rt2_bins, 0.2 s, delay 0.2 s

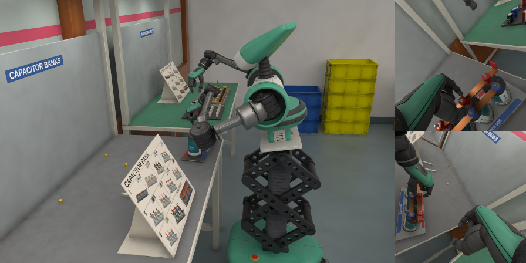R 448 -278 281, 1 1 -100, 76 64 2, 17, tips 15 25 124, 15 69 126, 6 44 74, -10 40 66, -21 39 59. L 412 -66 156, -1 -1 -100, -94 34 0, 14, tips 14 -26 124, 16 -67 126, 6 -43 74, -9 -40 64, -21 -39 58. Base. Camera 85 1673 784, 17 -92 -36, -98 -17 -3

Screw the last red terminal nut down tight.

0 128 128 128 128 128 128 210 128 128 128 128 128 128 128 128 128 128 128 128 128 128 128 128 128 131 128 128 128 212 128 128 128 128 128 128 128 128 128 128 128 128 128 128 128 128 128 128
